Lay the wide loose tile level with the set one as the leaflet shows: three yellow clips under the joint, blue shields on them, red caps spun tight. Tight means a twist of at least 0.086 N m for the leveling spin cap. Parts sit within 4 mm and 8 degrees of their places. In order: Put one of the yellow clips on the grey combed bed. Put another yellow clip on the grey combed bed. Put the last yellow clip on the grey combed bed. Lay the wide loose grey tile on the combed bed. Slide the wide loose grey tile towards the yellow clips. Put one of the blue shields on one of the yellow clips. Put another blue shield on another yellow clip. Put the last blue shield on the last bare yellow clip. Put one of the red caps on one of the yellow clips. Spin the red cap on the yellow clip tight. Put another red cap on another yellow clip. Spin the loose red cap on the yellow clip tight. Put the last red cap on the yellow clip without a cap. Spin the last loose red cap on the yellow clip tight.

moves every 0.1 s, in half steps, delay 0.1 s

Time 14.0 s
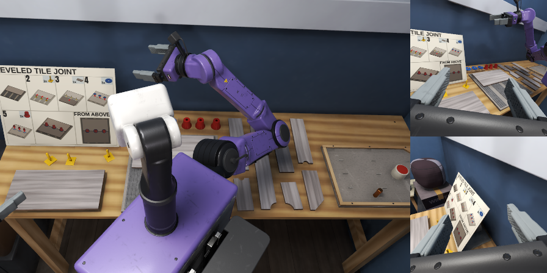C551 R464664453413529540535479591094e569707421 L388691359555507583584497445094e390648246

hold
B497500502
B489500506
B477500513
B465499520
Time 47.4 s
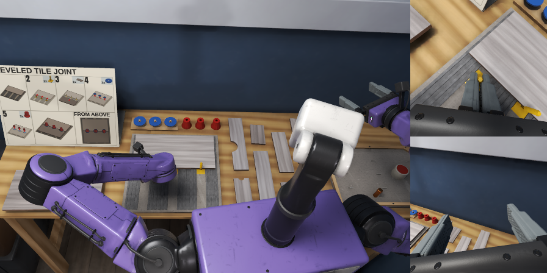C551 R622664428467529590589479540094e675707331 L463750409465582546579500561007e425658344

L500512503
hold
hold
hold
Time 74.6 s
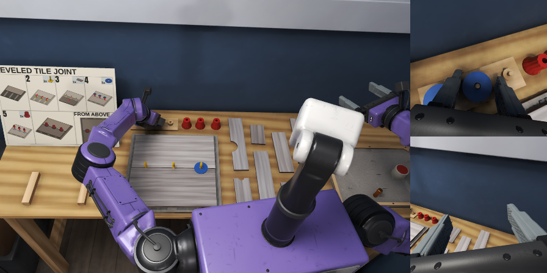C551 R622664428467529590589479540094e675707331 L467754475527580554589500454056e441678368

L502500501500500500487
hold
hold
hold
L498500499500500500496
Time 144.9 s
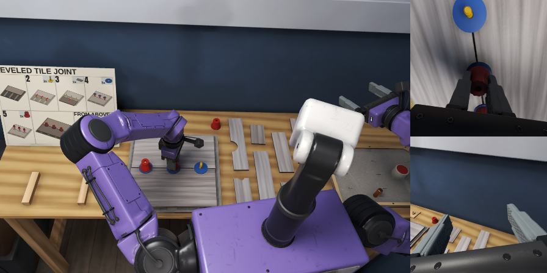C551 R622664428466529590589479540094e675707331 L488749417501600501462501407028e446646361

L498502499499652502500
L498502499499654502500
L498502499500652500500e496506502
L498502499499622502500
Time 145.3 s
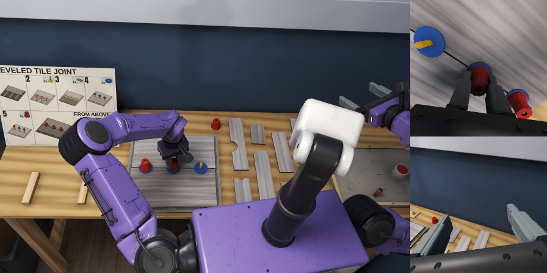C551 R622664428466529590589479540094e675707331 L488749417500600500407500464028e444648361

L498500499499576502500
L498500499499536502500
hold
hold
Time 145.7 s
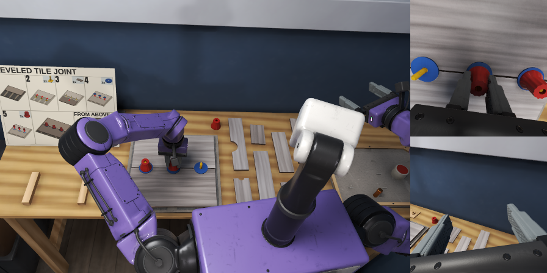C551 R622664428466529590589479540094e675707331 L488749417500600500400500506028e444648361

hold
L498500499500454500515
L498500499500408500508
L500500500500368500500
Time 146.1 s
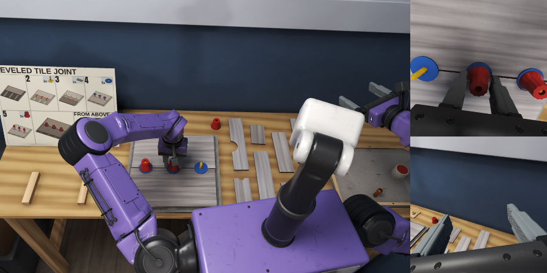C551 R622664428466529590589479540094e675707331 L488749416500600500400500498043e444648361

L500500500500352500500
L502500501500346500500e511490502
L500500500500344500500
L500500500500344500500
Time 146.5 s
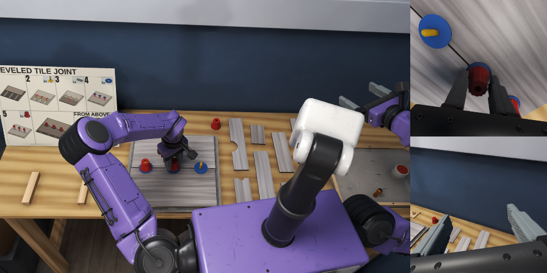C551 R622664428466529590589479540094e675707331 L488749416500600500430500429036e445647361

L500500500500344500500
L500500500500344500500e514486502
L500500500500344500500
L500498500500344500500
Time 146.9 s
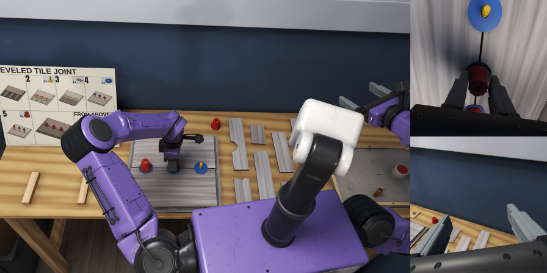C551 R622664428467529590589479540094e675707331 L488749416500600500505500400036e446646362

L500500500500346500500
L500500500500346500500e519484503
L500500500500346500500
L500500500500344500500
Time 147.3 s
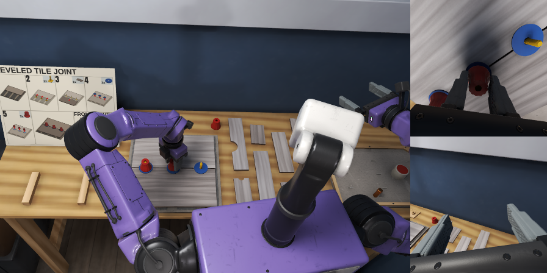C551 R622664428467529590589479540094e675707331 L488749416500600500577500436036e449644362

L500498500500344500500
L500500500500344500500e526480504
L500500500500344500500
L500500500499344502500
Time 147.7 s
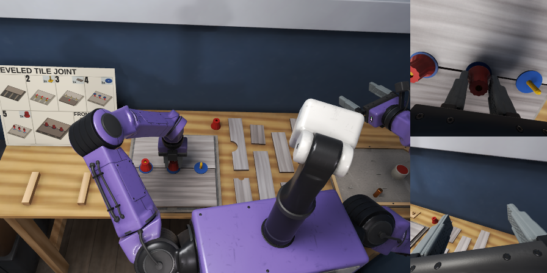C551 R622664428467529590589479540094e675707331 L488749417500600500599500513036e452641362

L500500500499344502500
L500500500499344502500e536478504
L498500499500344500500
L498498499500344500500
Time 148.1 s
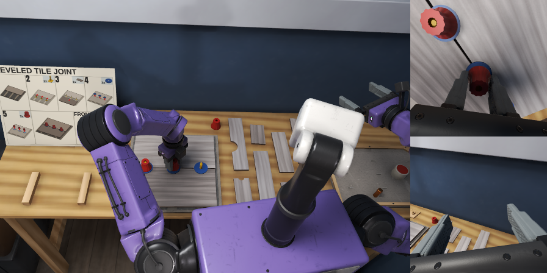C551 R622664428467529590589479540094e675707331 L488749417500600500557500582036e456638363

L498500499500346500500e546476502
L500498500500346500500
L500500500499346502500
L500500500499344502500
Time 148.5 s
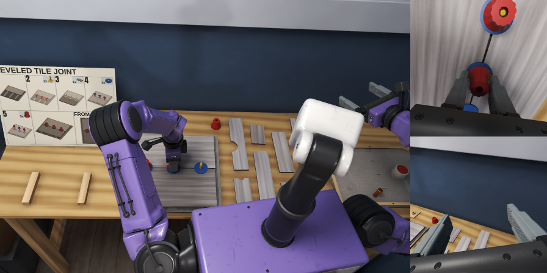C551 R622664428467529590589479540094e675707331 L488749416500600500479500598036e463634363

L500500500499352502495
L500500500500392500500
L500500500500440500492
hold
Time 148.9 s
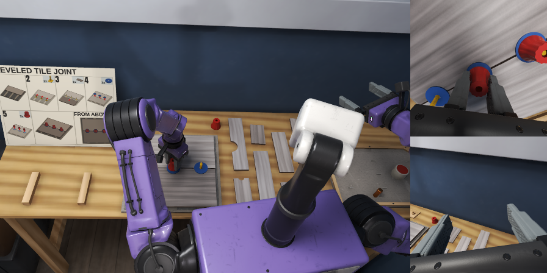C551 R622664428467529590589479540094e675707331 L488749417500600500419500559028e470632364

L500500500500504500500
L500500500500548500500
L500500500500594500495
L498500499500630500500e457514498
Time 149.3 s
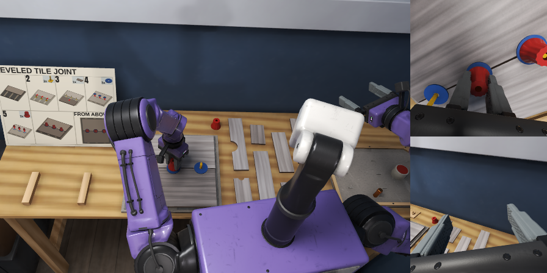C551 R622664428466529590589479540094e675707331 L488749417500600500423500564028e471631364

L500500500501648498500
L500500500501652498500
L500500500500654500500
L500500500500654500500e457522498
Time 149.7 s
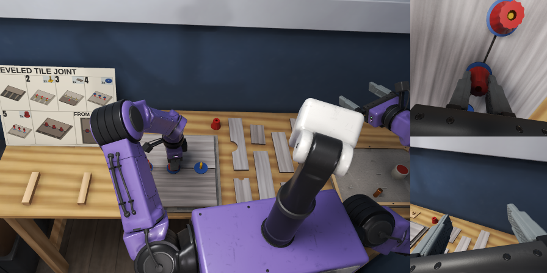C551 R622664428466529590589479540094e675707331 L488749417500600500488500599028e464634363

L500502500500656500500
L500502500498656499500
L501500498498656499500e466522497
L500500497498654499500
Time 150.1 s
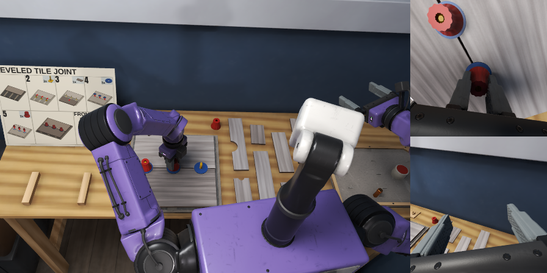C551 R622664428466529590589479540094e675707331 L488749417499600500565500576028e457638363

L500500497501654498500
L500500497501654498500
L500500497500656500500e477518496
L498500499500656500500
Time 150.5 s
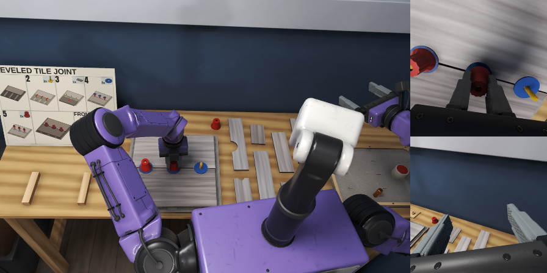C551 R622664428466529590589479540094e675707331 L488749417500600501600500504028e452641362

L498502499499656502500
L498502499498654499500
L498502499498654499500e484514500
L498500499498654499500
